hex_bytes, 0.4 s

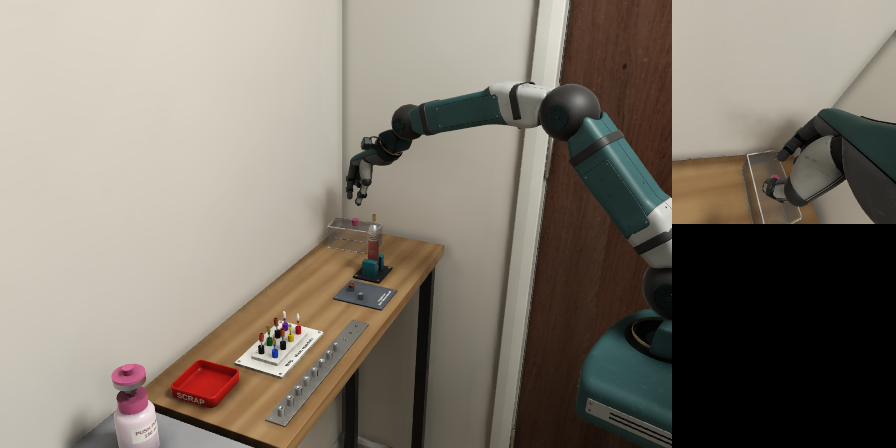R 42 521 1413, -26 96 -12, -42 0 91, 15, tips 15 25 124, 15 68 126, 6 43 74. Camera 661, 0 39 92, 100 0 0

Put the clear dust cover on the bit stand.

74A8499C27FA815835D6C800800800800800800800800800
